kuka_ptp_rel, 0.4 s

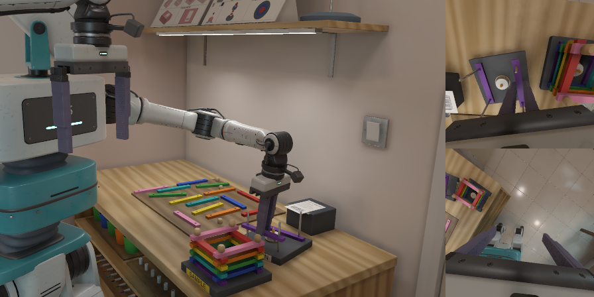R joints 137 31 -99 101 -47 98 -110, 356 -110 405, 0 0 -100, 0 -100 0, 128. L joints 65 56 -67 81 -103 97 10, 479 398 73, -13 3 -99, -22 -98 0, 17. Torso joints 384. Base. Camera 925 -667 572, -47 85 -23, 87 49 3

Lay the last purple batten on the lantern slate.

L: PTP_REL {A1 -2.77, A2 -1.02, A3 -0.99, A4 -1.93, A5 -1.30, A6 -3.82, A7 -0.72}
L: GRIP(0.0)
